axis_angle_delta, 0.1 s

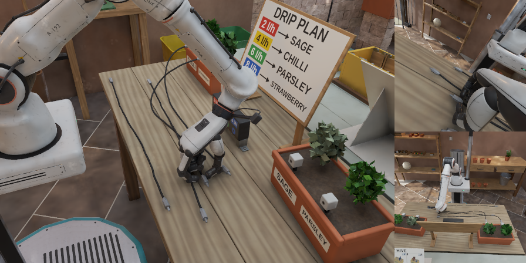R 492 -179 -3, 0 -18 -98, -100 -1 0, 4, tips 25 51 155, 25 91 156, 9 62 106, -14 57 94, -30 55 85. Base. Camera 211 -817 683, 31 75 -59, 92 -38 0

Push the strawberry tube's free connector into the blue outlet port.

position: 0.0 0.0 -0.1; rotation: 0.05 -0.93 0.37 0.2; gripper: 0.2; thumb: 0.0 0.2 0.0; index: -0.1 0.0 0.0; middle: 0.0 0.0 0.0; ring: 0.0 0.0 0.0; little: 0.0 0.0 0.0
base: 0.0 0.0 0.0
